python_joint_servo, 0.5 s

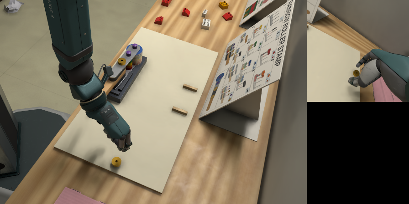R joints 55 76 104 -36 3, 357 -390 67, 2 3 -100, 54 -84 -1, 25, tips 15 19 124, 15 75 125, 7 43 74. Torso joints 858. Base. Camera 289 -805 763, 22 59 -78, 97 -24 10
arm.servo_j([0.955, 1.319, 1.815, -0.625, 0.055])
arm.gripper.move(0.025)
arm.move_thumb(0.015, 0.019, 0.124)
arm.move_index(0.015, 0.075, 0.125)
arm.move_middle(0.007, 0.043, 0.074)
torso.move(0.858)
base.move(0.000, 0.000, 0.000)

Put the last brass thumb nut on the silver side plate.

arm.servo_j([1.015, 1.360, 1.705, -0.563, 0.000])
arm.move_middle(0.007, 0.044, 0.074)
